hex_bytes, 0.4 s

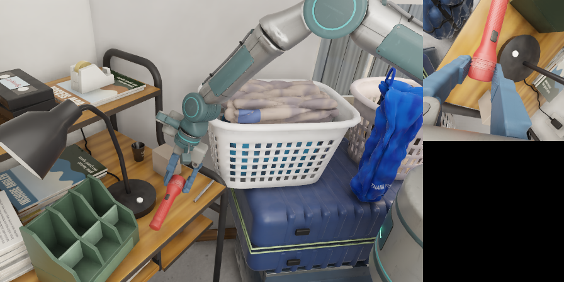R -87 596 725, -33 94 -5, -92 -31 24, 43. Camera 685, 3 53 85, 100 -6 0

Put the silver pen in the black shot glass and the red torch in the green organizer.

8FD8DD6856CC6E14BBA1B
